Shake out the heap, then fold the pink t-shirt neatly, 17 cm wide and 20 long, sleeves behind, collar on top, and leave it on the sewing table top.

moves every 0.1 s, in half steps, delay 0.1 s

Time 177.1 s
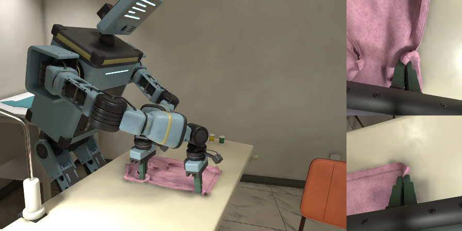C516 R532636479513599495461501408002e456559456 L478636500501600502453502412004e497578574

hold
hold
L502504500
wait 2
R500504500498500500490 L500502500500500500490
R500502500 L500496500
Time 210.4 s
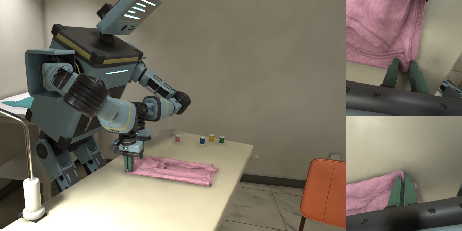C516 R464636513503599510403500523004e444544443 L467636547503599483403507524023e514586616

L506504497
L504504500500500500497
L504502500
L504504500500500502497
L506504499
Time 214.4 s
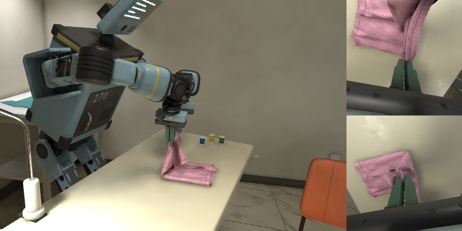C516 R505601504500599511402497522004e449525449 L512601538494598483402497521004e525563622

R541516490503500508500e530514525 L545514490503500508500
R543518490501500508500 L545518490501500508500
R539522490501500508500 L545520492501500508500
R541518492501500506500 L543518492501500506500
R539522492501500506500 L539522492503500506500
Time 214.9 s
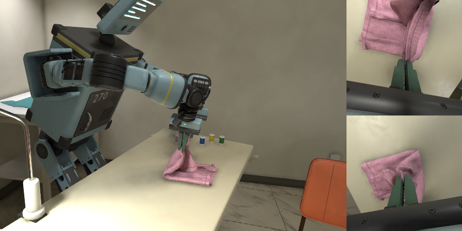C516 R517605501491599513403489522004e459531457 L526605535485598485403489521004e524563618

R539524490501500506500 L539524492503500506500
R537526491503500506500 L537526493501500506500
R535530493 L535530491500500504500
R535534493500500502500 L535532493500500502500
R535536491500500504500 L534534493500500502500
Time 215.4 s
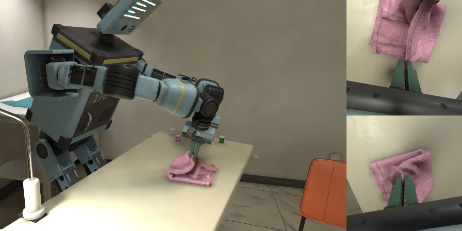C516 R527613499486598514404483521004e466539466 L536612532480597486404483521004e523565613

R533538491500500504500 L534538495500498504500
R532538493500500502500 L532538493
R530538493 L532538493500500502500
R530538493 L528536494
R526536494 L524532496
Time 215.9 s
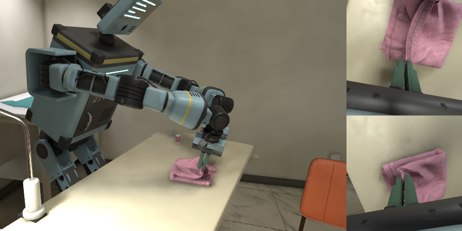C516 R536623497484598515404481521004e472550479 L545622531477596486404480521004e521567605

R520528496 L520526496
R514520497498500500500 L514520497
L508512499
R502504500 L502504500
R500500498500500500500
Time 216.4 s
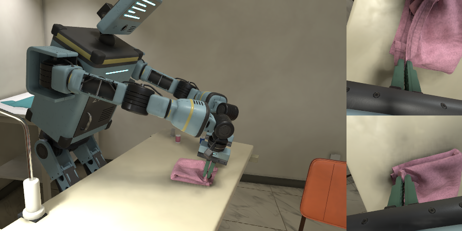C516 R540628496484598514404481521004e474555487 L549628530478597486404481521004e519568602

hold
hold
hold
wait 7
R502502500 L504500500
R506502499500500498500 L506502499500500498500
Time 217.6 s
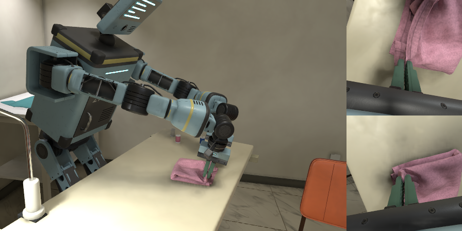C516 R540628496484598514404481521004e475555488 L549628530478597486404481521004e519568602

R508502499500500496500 L508502497500500496500
R510502497497500494500 L510504497499500494500
R510504497497500494500 L510502497499500494500
R510504497499500494500 L510502499499500494500
R508504497500500496500 L508502499499500494500
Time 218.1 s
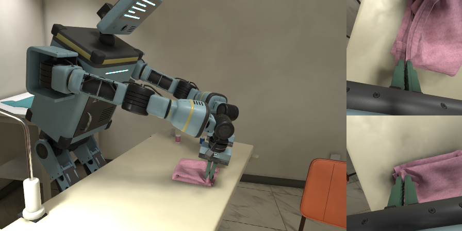C516 R542629495488598514404485521004e475555488 L551628529482597486403485521004e519568601

R506502497498500496500 L506502499
R504502500 L504502500500500498500
hold
hold
hold
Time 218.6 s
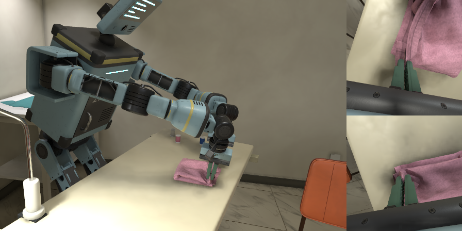C516 R543629495490599513403487522004e474555488 L552629529484598486403488521004e519568601

hold
R500500500500500500522 L500500500500500500522
hold
hold
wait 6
R506500499500500496500 L506502497500500496500
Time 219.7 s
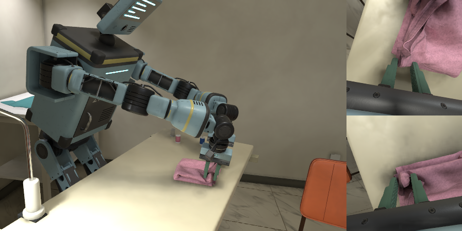C516 R543629495490599513403487522026e474555488 L552629529484598486403488521026e519568601

R514502499499500490500 L514502497497500490500e505494508
R522504494497500484500 L520502496497500486500
R526504494496500480500 L526504496496500482500
R532504493496500478500 L530504493496500478500
R533504491494500478500 L534504495496500476500
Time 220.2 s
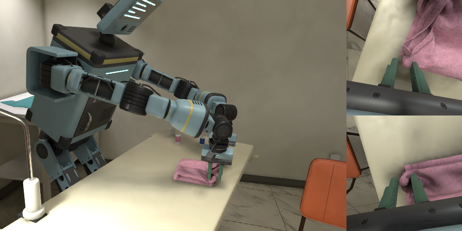C516 R548630494502599511402500522026e473554484 L557630528496599483402500521026e520567603

R537504493494500478500 L537504493494500476500
R537504493496500478500 L539506492494500478500
R532504493496500478500 L532504493496500478500
R522502494496500480500 L522500496496500480500
R512496495 L512496499
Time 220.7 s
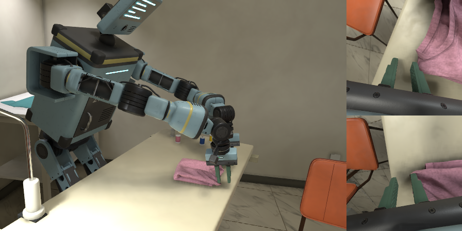C516 R557631492522597506404520521026e473554481 L566631526516596479404521521026e520567604

R504492496 L504492504
R500486496 L503486506
R497480494 L503480508
R499472492 L501474508
R499470492 L501468510
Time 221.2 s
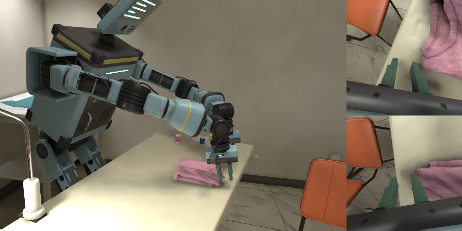C516 R558627490525597506405523521026e472551477 L567626527519596478405524520026e522566608

R499466492 L503466512
R497468492 L503468512
R497472492 L503474510
R499478494 L503478508
R500488498
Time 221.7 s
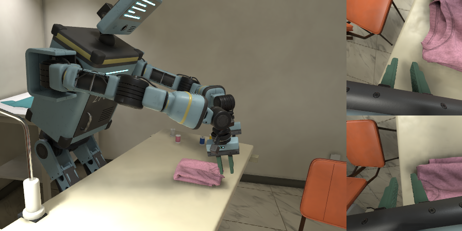C516 R558619488525597506405523521026e471546474 L568618530519596478405523520026e523563611

hold
hold
R500500498 L500500500
Re500492500
Le502494504
hold
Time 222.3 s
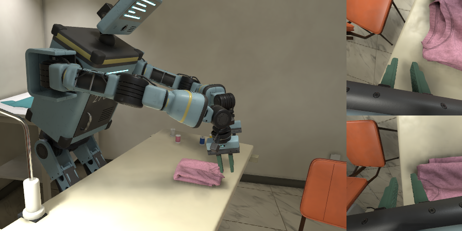C516 R558618488525597506405523521026e471545474 L568618530519596478405523520026e524563612

hold
R490490501498498500540 L493488509500498500540
R476476500496494502540 L485476517502496502540
R464460499496490504540 L478460528502492504540
R454454500495486507540 L473454533503490506540
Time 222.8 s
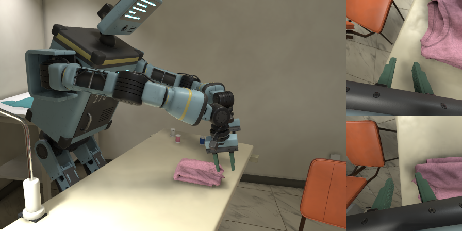C516 R554615488524597505404522518058e468539469 L566614533518596479404522518047e525560616

R448448501495484507540 L469450537503490506540
R444448503495484509531 L465448539503490508540
R444452503495484509500 L463450537503488508527
R446458505493484509500 L463458535505488508500
R446466507493482507500 L463468533505488508500e503482530
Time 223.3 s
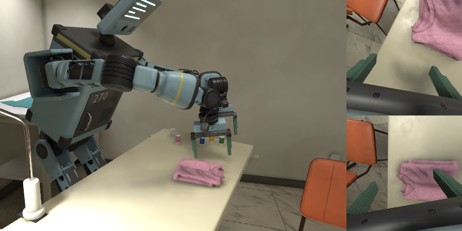C516 R540602489517599502401517502110e461527460 L557601543515597483402516509110e527556626

R447472511495478507500 L462472529503488506500
R449476513494474505500 L462476527501488506500
R449478513494472503500 L462480527499486506500
R451480510494472503500e474472482 L462482527501486506500e499500516
R451480510494472503500 L462482527500488504500e498494526
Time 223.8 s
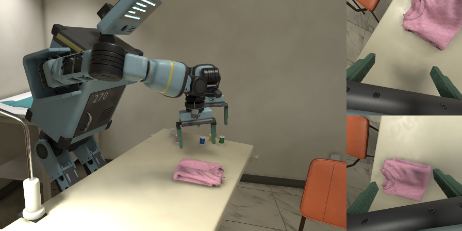C516 R527595491513599499402513482110e455521455 L548594551512598486401512498110e527554633

R451480512494472503500 L462482525498488504500
R451482512494472503500 L462482525498486504500
R451484512494472503500 L462484524500488504500
R451486512494472503500 L462486524501488506500
R453486514496472502500 L462486524501488506500
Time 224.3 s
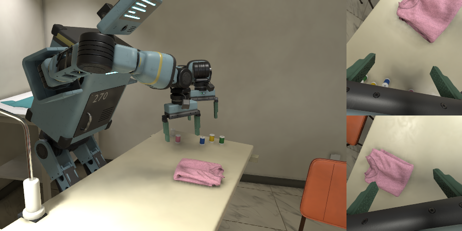C516 R512590495512599497412509454110e447515450 L536589558510599487401508485110e526553641

R453486514494472503500 L462488522498486504500
R453488514494472503500e481482494 L460490520498486504500
R455490514494472503500 L460490520500488504500
R455492514494472503500 L459492518500488504500
R455492516494472501500 L461492516500488504500
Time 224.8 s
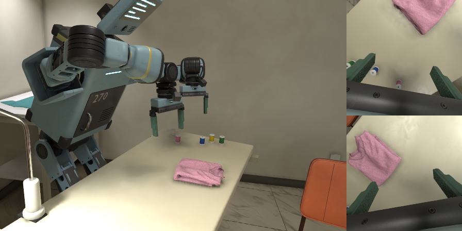C516 R499586499511599495427504432110e442511448 L525586564507599487404504473110e525553646

R457496516496474500500 L463496515501488506500
R461498516496476502500 L465496513498488504500e497494510
R471498513496482502500 L473498508498492504500
R481498510496486502500 L480500506500494502500
R488500505 L490502503
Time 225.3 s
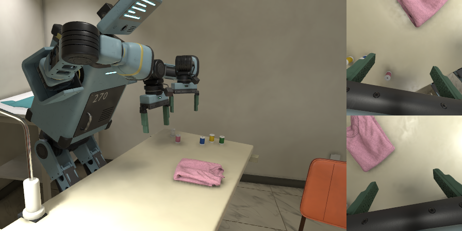C516 R489585503511599493444500417110e440510447 L516585567505599487407500463110e524552648

R496500502500498500500 L496500500
hold
hold
hold
hold
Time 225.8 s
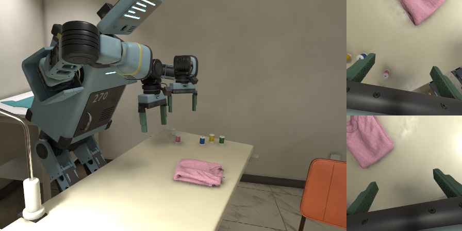C516 R489585503511599493445500416110e440509447 L515585568505599487407500462110e524552648

hold
hold
hold
hold
hold
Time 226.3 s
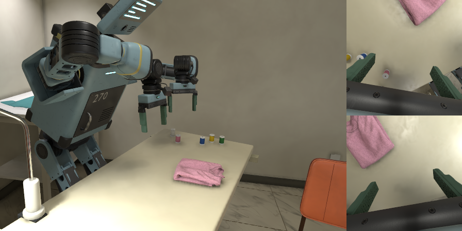C516 R489585503511599493445500416110e440509447 L515585568505599487407500462110e524552648

done
